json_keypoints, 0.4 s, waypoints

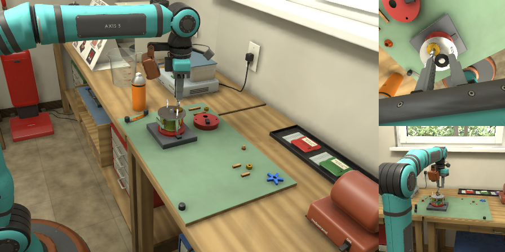R 574 -237 173, 0 -1 -100, -62 -79 1, 25. Camera -95 -883 621, 64 57 -52, 69 -72 6
{"arm": {"points": [574.5, -236.9, 293.2, 587.8, -219.8, 173.1, 560.2, -255.1, 173.3]}}

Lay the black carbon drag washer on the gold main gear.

{"arm": {"points": [588.4, -224.6, 286.9, 594.3, -216.3, 166.9, 582.5, -232.7, 166.9]}}
